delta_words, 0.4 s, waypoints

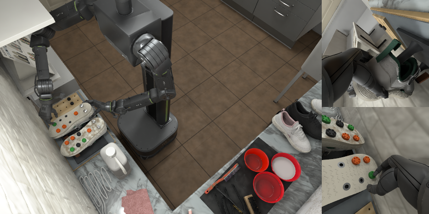R -565 1091 533, 5 100 2, -26 3 -97, 16, tips 12 19 104, 12 58 104, 6 37 62, -8 34 55, -18 33 49. L -422 1142 608, -78 -7 -62, 62 0 -78, 70, tips 9 8 104, 18 -72 105, 4 -77 106, -10 -78 102, -23 -77 91. Base. Camera 1271, 0 87 49, 100 0 0

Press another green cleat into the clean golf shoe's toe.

R up 10 away 5 tipaway 1 ccw 1 tipright 1 open 4t500500500i500507502m500500500r500500500l501500501 L left 2 down 1 near 2 tipaway 1 close 14t506467503i499519498m499511500r499505500l499503501 B500499500
